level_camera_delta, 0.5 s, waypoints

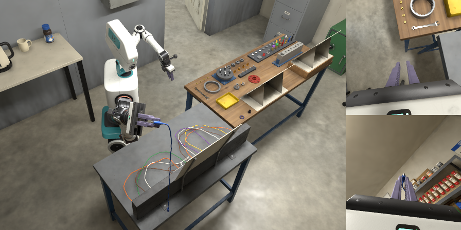R -26 801 694, 58 -55 -60, -11 68 -73, 11. L 56 1555 1831, 24 95 17, 59 0 -80, 22. Base. Camera 1716, 3 74 68, 100 -4 0

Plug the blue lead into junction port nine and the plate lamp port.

R425477633481487490490 L500500500
